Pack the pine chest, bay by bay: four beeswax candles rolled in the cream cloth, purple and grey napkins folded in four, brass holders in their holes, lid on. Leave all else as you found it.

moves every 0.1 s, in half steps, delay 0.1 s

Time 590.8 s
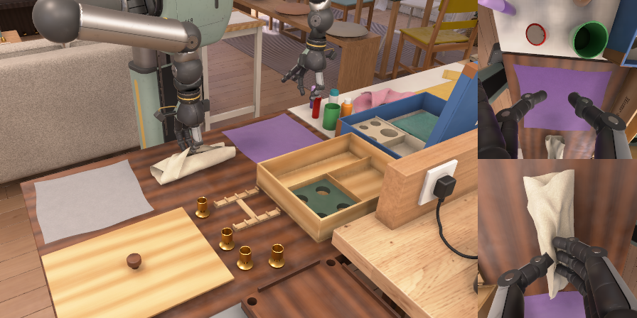C533 R465656507498600503450496587000t500488643i523503645m500505646r477502645e404559479 L554643568492600496550500414030t500525644i523398629m500477647r477398629e582544636

Rt500497501
Ri500501501m500499500r500501501
hold
Rt500498501
Rt500499501
Rt500503499i500498499m500498499r500498499
Rt500507498i500496499m500496499r500496499
Rt500509497i500495498m500495498r500495498
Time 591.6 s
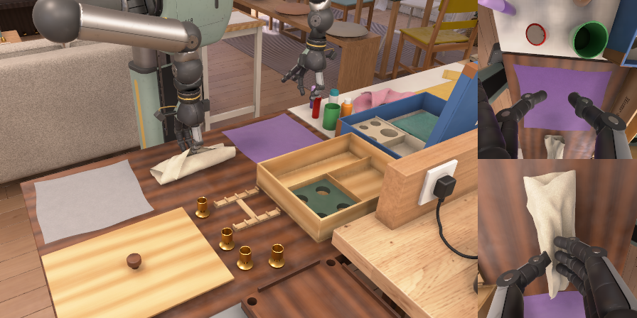C533 R465656507498600503450496587000t500486644i523504646m500503646r477503646e404559478 L554643568492600496550500414030t500525644i523398629m500477647r477398629e582544636

hold
Ri500497499m500494498r500497499
R500498500
R501500497503500501500t500507498
R502502495504500503500i500499500
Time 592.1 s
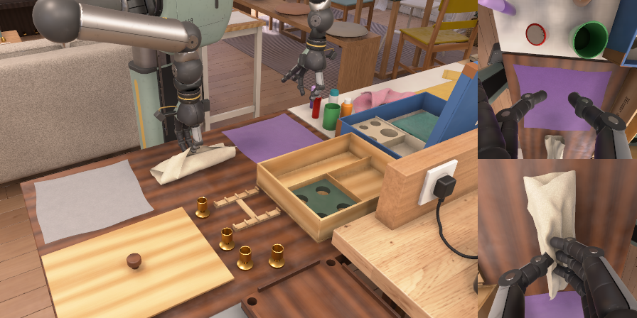C533 R465656507498600503450496587000t500488643i523499644m500504647r477498644e404559478 L554643568492600496550500414030t500525644i523398629m500477647r477398629e582544636

R504504494504500503500t500507497m500493497r500499500
R505504493506500504500i500499500m500492497
R505504493506500504500t500507497r500499500
R505504493506500504500i500499500
